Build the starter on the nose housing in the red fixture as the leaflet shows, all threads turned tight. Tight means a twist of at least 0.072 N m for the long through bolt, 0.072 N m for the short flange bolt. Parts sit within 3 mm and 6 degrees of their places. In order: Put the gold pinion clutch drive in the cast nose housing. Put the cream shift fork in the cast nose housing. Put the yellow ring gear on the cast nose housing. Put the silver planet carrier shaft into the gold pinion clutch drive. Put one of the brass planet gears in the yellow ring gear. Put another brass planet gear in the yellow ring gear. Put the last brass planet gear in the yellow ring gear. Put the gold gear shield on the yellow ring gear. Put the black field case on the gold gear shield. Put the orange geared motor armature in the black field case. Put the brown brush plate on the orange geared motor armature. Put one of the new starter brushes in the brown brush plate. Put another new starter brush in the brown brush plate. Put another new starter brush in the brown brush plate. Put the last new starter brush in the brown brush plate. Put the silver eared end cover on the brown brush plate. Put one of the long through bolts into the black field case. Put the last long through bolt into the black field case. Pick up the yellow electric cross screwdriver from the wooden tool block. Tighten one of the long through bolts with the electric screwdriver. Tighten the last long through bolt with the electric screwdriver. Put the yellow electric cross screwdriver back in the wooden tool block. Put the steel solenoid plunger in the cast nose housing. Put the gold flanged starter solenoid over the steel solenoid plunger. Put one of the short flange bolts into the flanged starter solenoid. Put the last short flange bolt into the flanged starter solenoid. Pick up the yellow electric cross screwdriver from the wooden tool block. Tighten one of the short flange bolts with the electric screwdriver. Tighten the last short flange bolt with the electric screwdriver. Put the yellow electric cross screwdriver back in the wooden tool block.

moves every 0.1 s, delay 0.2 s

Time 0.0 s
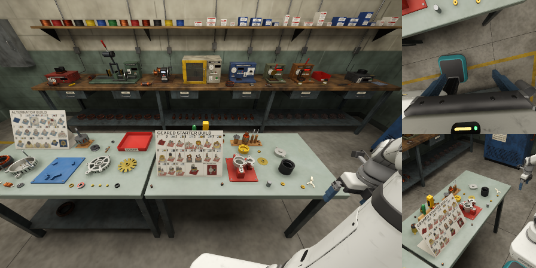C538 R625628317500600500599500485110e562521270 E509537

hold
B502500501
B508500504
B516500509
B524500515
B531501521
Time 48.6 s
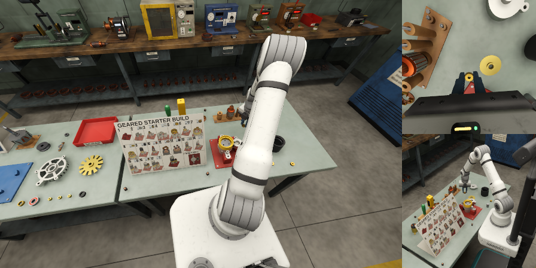C553 R563675397500600501569500427019e547541340 E485553

R463474459499502501500
R463475458499502501500
R464478459500502501500
R464482459500502500500
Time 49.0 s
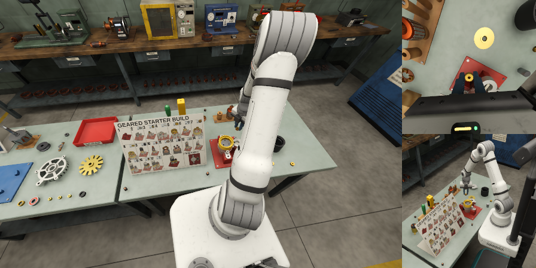C553 R549663381500600500566500425019e537528326 E485553

R467488463499502500500
R472494469
R480501477499501501500
R488506486500501501500
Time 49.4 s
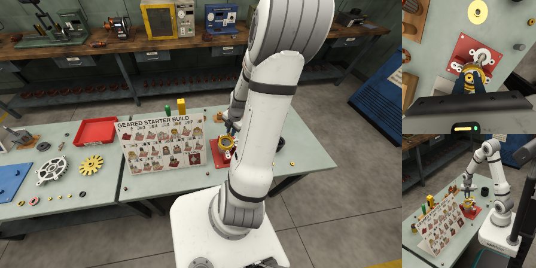C553 R535657365501600500564500423019e530521313 E485553

R494508493
hold
hold
R500499500
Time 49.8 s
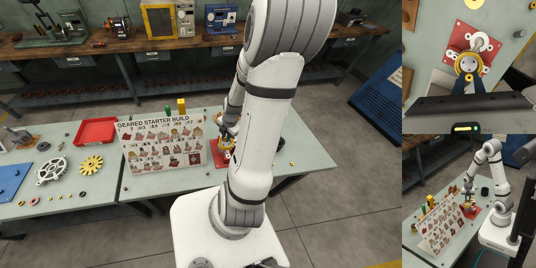C553 R531659359500600500563500423019e529521313 E485553

hold
R500501500
R500507500
R501513500
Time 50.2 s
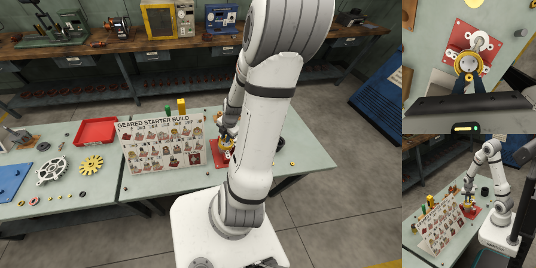C553 R531659360500600500563500423019e529521313 E485553

R501516501
R501516500
R500512500
R500509500
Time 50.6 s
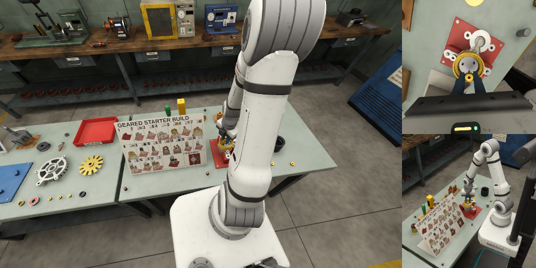C553 R531665360500600500563500423019e529523318 E485553

hold
R500502500
hold
hold
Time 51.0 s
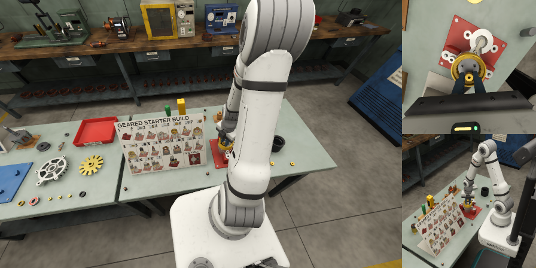C553 R531668360500600500563500423019e530525321 E485553

R500500500500500500510
R500500500500500500507
hold
hold
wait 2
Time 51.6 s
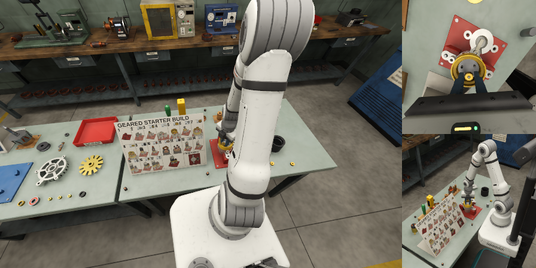C553 R531668360500600500563500423026e530525321 E485553

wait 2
R500491499
R504482499500501500500
R520478495500504500500
R539483490500507500500
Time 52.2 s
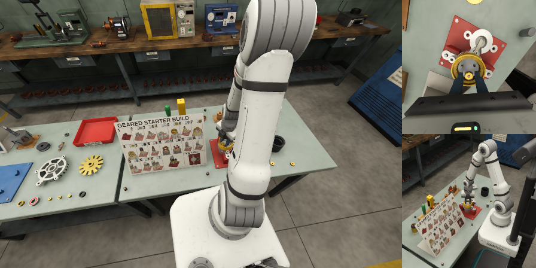C553 R531664359500600500563500422026e530523317 E485553

R555494486500510500500
R562504484500511500500
R564513483500511499500
R565517483500512499500
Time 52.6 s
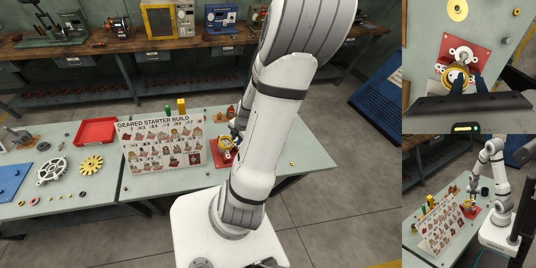C553 R550661355499600500553501415026e539521312 E485553

R564521483499512499500
R563523484499511499500
R561527485500510499500
R557528485500510499500
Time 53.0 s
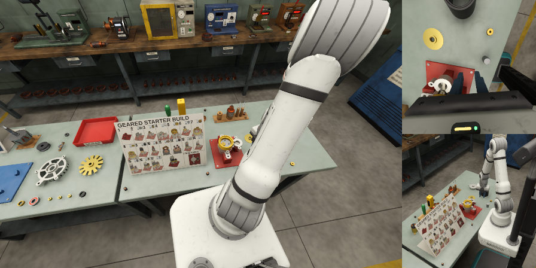C553 R576669349499600500539500408026e555526315 E485553

R549528486500509499500
R539526489500507499500
R525522494500505499500
R514518497
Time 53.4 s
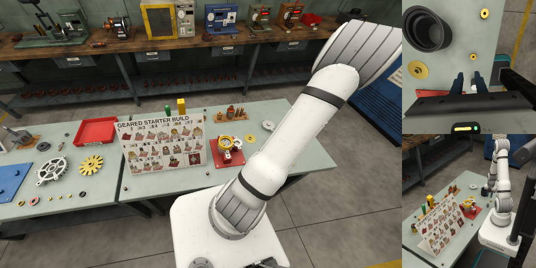C553 R597680343500600500527501404026e572535318 E485553

R506510499
hold
R500500500
hold
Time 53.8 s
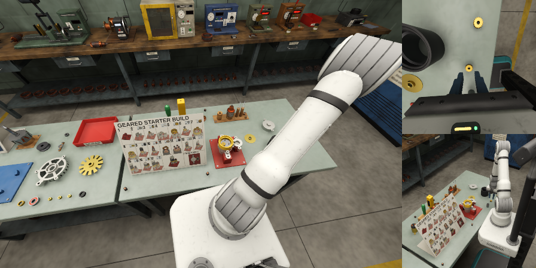C553 R599684343500600500525500403026e576539319 E485553

hold
R500506500500500500509
R500512500
R500519500
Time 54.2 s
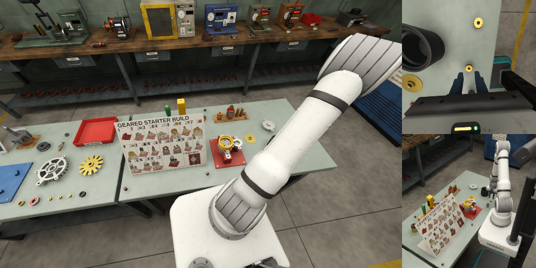C553 R599685343500600500525500403026e577539320 E485553

R500520500
R500517499
R500512500
hold
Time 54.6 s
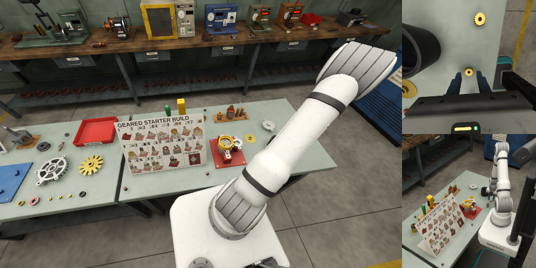C553 R599693342500600500525500403035e581545323 E485553

R500502500
hold
hold
R500500500499500500465
hold
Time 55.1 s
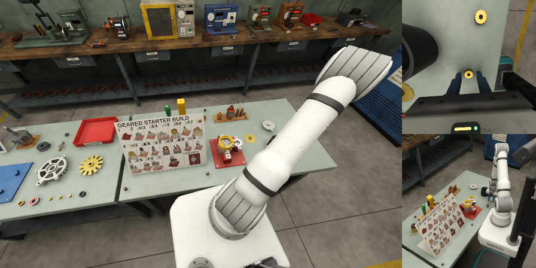C553 R599694342500600500525500403035e581546324 E485553

hold
hold
hold
hold
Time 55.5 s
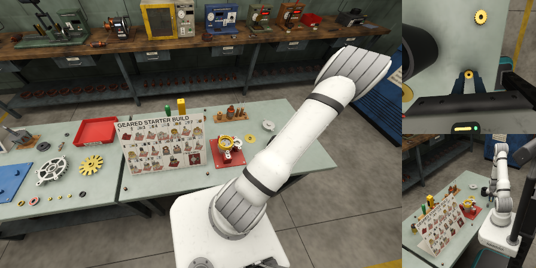C553 R599694342500600499525499403020e581546325 E485553

R499495500
R497487501500501500500
R488477504500502500500
R476470507500504500500
R463466510500506500500
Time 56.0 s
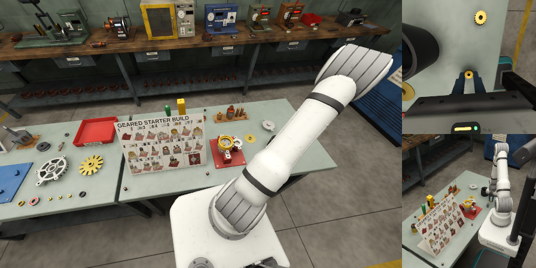C553 R598691343500600499524499403020e578542323 E485553

R454465513500507501500
R448466515500508501500
R445467516500509501500
R443469516500509500500
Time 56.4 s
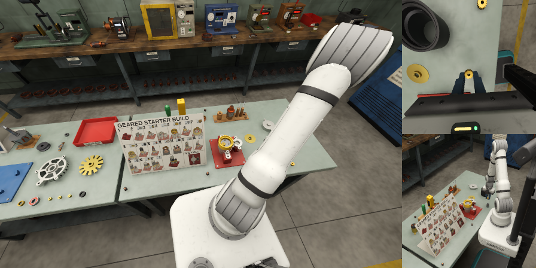C553 R583677347500600499516499401020e561531320 E485553

R443470516501509500500
R443473517501509501500
R443476516500509501500
R447481515500509501500
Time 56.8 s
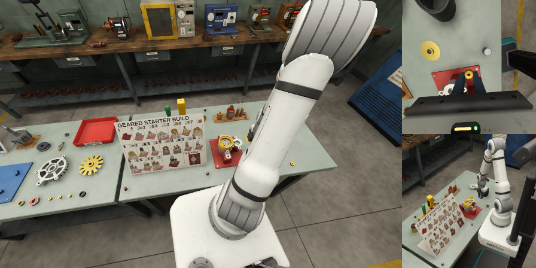C553 R558663354501600500502500400020e543522314 E485553

R454487514500508501500
R465494511500506501500
R477503507500503501500
R487506504500502501500
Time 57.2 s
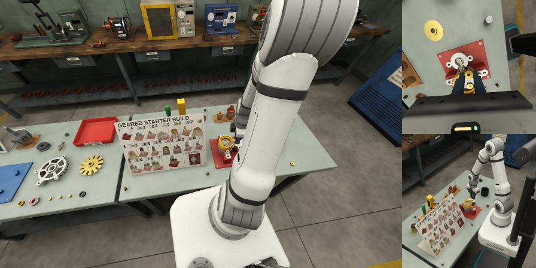C553 R539658359501600500492500400020e533520311 E485553

hold
hold
hold
R500507500501500500500
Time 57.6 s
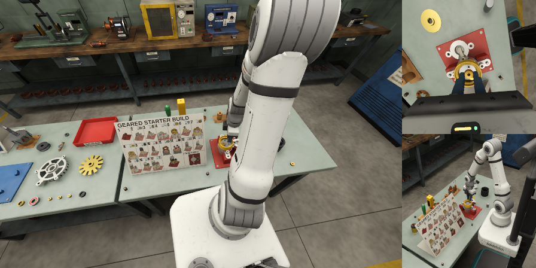C553 R536659360500600499490500401020e531521313 E485553

R500514500
R500518500
R500516500
R500512500
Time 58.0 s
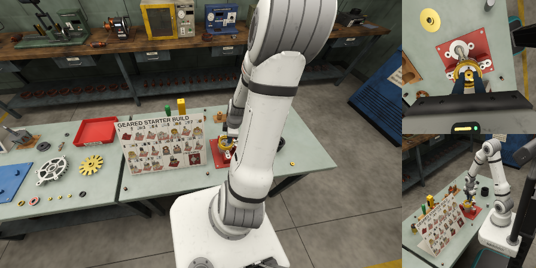C553 R536663360500600500490500401020e532523317 E485553

R500508500
R500504500
hold
R500500500
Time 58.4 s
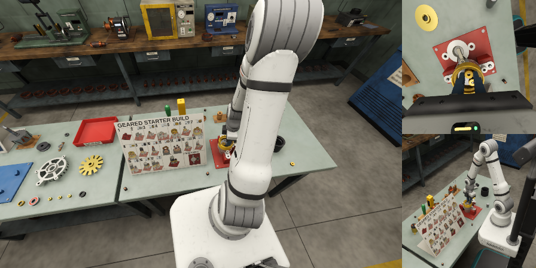C553 R536667360500600500490500401020e532525321 E485553

hold
hold
R500500500500500500510
R500500500500500500506
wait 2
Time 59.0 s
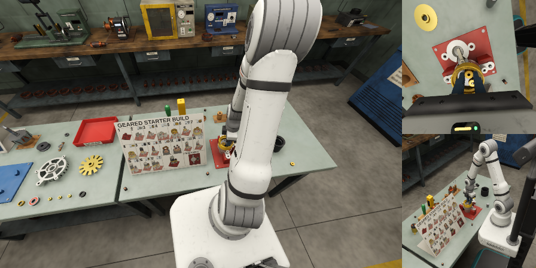C553 R536668360500600500490500401025e532525321 E485553

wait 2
R501492499
R505483499500499500500
R519479496500496500500
R536482493500493500500
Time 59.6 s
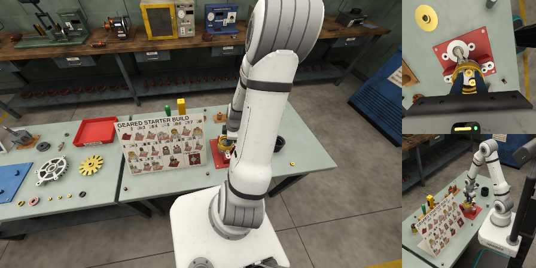C553 R537665360500600500490500400026e532523318 E485553

R551491490500491500500
R560498488500489500500
R563505487500488500500
R564509487500487500500
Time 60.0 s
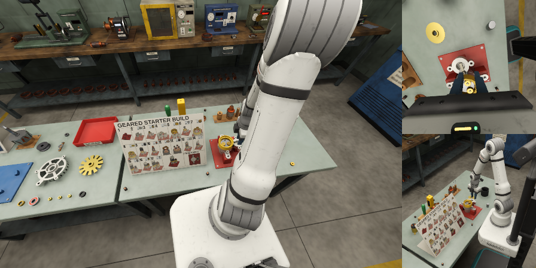C553 R555660357500600501502501400026e540521312 E485553

R564512487500488499500
R564514487499488499500
R564516487499488499500
R563517487500488499500
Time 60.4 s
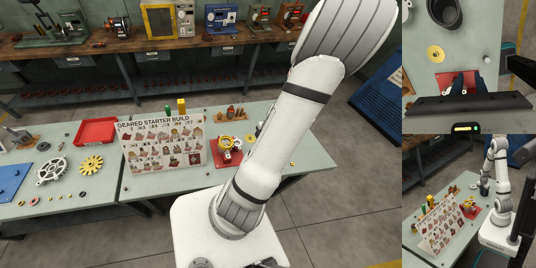C553 R580664352499600501519501402026e555525313 E485553

R562519487500488499500
R561520487500488499500
R560522488500488499500
R556523489500489499500
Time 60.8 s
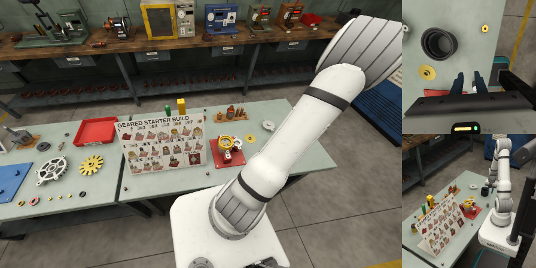C553 R608672346499600500537501407026e571533314 E485553

R548523491500491499500
R538521493499493499500
R525519495500495499500
R514515497500497499500
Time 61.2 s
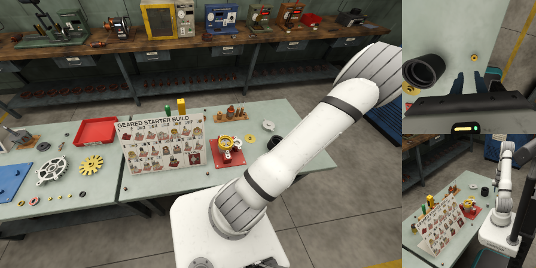C553 R624680343499600500547501412026e585542314 E485553

R506509499
hold
hold
hold
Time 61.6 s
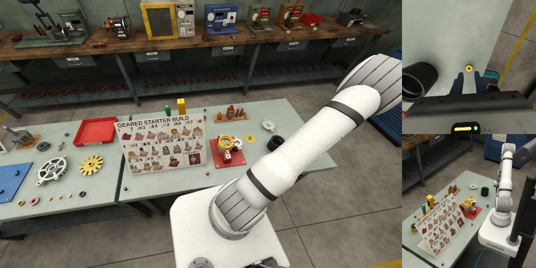C553 R628684342500600500549500413026e589546314 E485553

R500506500500500500509
R500512500
R500518499
R500519499
R499517499
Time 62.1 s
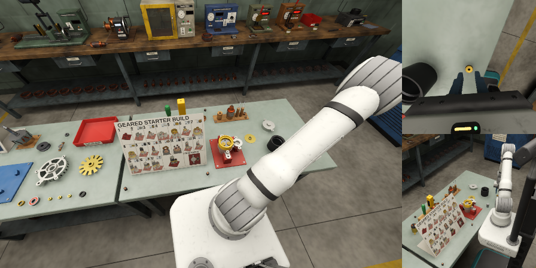C553 R628688342500600500549500413035e591549316 E485553

R500512500
R500506500
R500502500
hold
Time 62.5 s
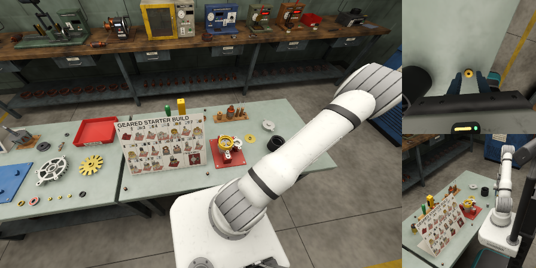C553 R628693342500600500549500413035e594552317 E485553

hold
R500500500500500500466
hold
hold
hold
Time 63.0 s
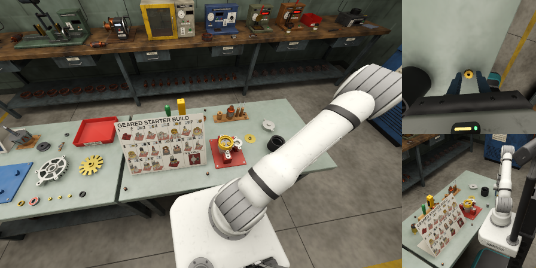C553 R628694342500600500549500413027e594552317 E485553

hold
hold
R499495500
R497487501500499500500
R487478504500496500500
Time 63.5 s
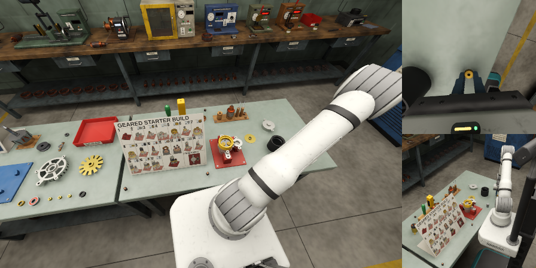C553 R628693342500600500549500413019e594552317 E485553

R472473507500492500500
R457471511500488500500
R446471513500485500500
R441472515500483500500
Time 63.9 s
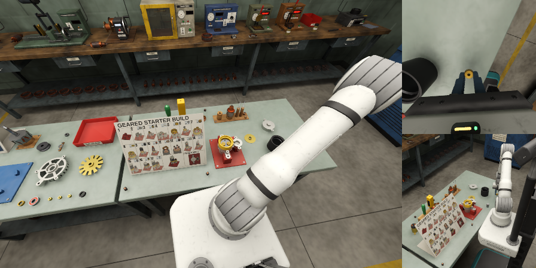C553 R621685344500600500556500417019e584543317 E485553

R439473515500483500500
R438475515500483501500
R438477515500483501500
R437478516500482501500
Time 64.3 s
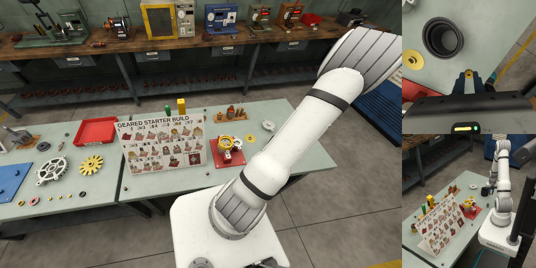C553 R594672350501600500575500434019e566532317 E485553

R437479516500482501500
R436480516500482501500
R436481516500482501500
R436483516500482501500
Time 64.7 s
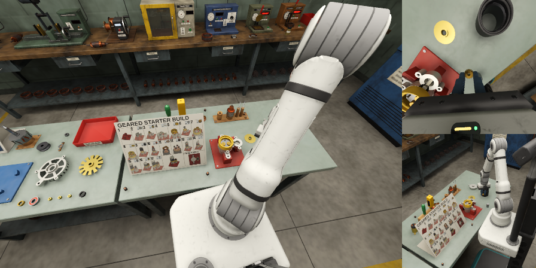C553 R572665355501600500587500452019e549524315 E485553

R437485516500482501500
R442489514500484501500
R450493513500486501500
R462499510500489501500
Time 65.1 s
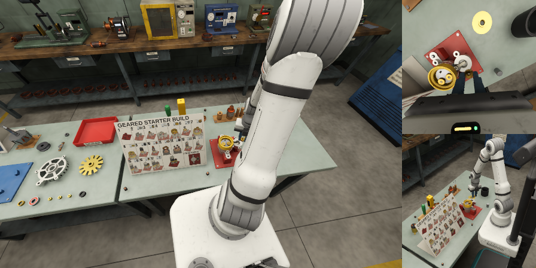C553 R547659361501600500597499475019e535521313 E485553

R474504507500493501500
R486506504500496501500
R494504502
hold
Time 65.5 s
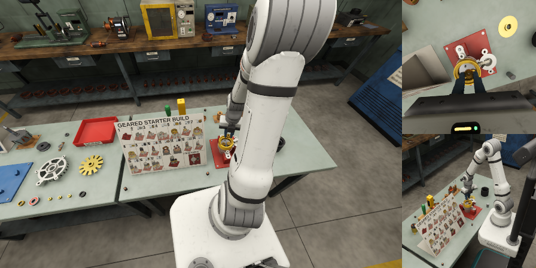C553 R533659364500600500599500488019e530522315 E485553

hold
R500506501
R500513501
R500517501
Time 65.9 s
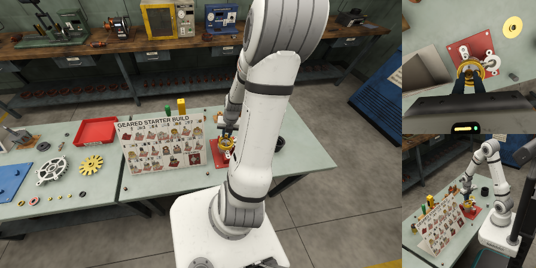C553 R532660365500600500599500489019e530522316 E485553

R500516500
R500512500
R500509500
R500505500
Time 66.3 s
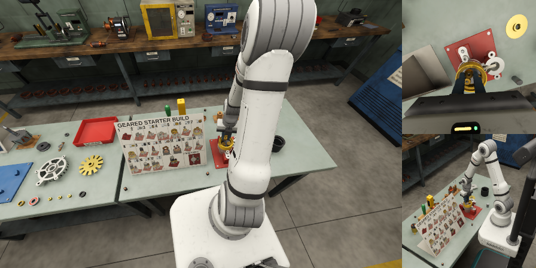C553 R532667365500600500599500489019e530525322 E485553

hold
hold
hold
hold
R500500500500500500510
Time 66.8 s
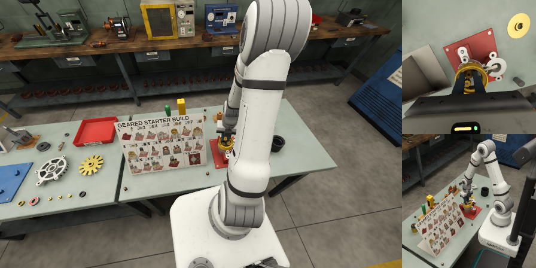C553 R532668365500600500599500489019e531526323 E485553

R500500500500500500507
hold
hold
hold
hold
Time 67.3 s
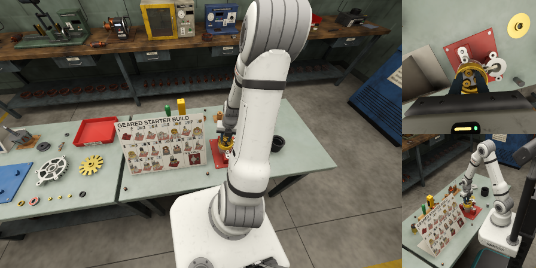C553 R532668365500600500599500489026e531526323 E485553

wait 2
R500491500
R503482501
R516479508500499500500
R532484515500498500500
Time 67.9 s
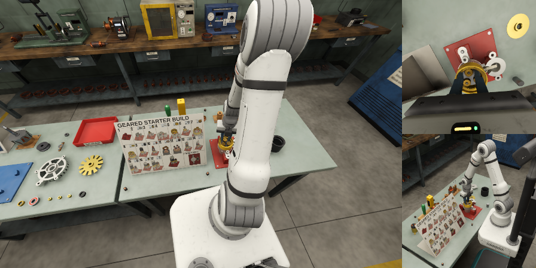C553 R533664365500600500599500489026e531524320 E485553

R546497523500497500500
R553509525500496500500
R556520526500496499500
R555525526500497499500
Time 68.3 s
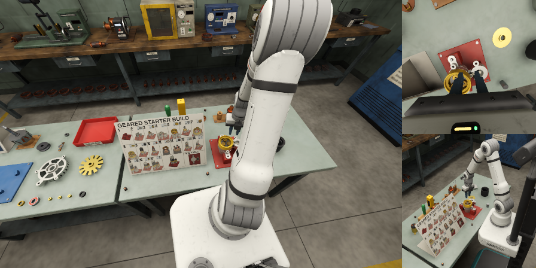C553 R549662373499600500600501493026e538526323 E485553

R551529524500497499500
R547532522500497499500
R539532518500497499500
R529530514
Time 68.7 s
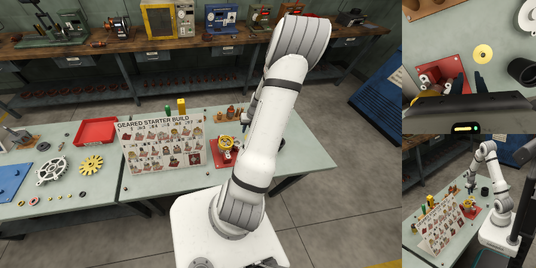C553 R571675384500600500600500498026e551537335 E485553

R517524509
R509518505
R504510502501499500500
hold
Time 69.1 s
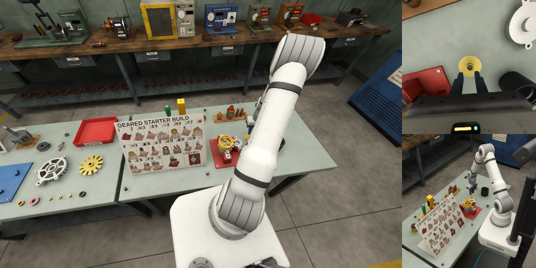C553 R578683387500600500600500499026e558546341 E485553

hold
hold
hold
R499506500500500500516
R499513500
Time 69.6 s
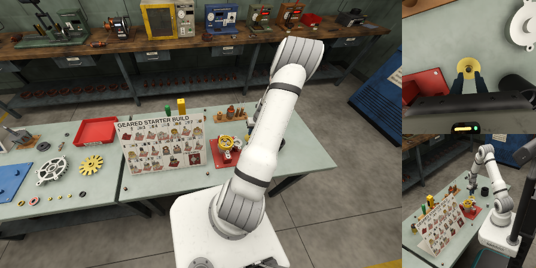C553 R578684387500600500600500499026e559547342 E485553

R499520500
R500522500
R500519499
R500513500
